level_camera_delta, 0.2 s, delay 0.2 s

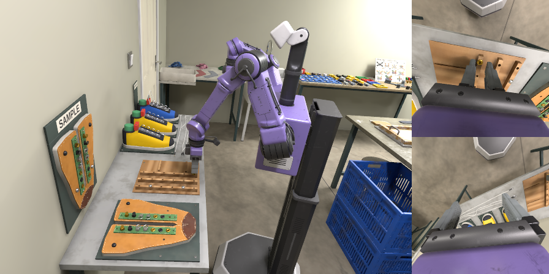R 154 389 1341, 0 100 0, -25 0 -97, 94. L 2 660 987, 0 100 0, 4 0 -100, 24. Base. Camera 707, 4 45 89, 100 -8 0

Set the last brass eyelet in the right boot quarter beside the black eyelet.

R500500500 L500513501
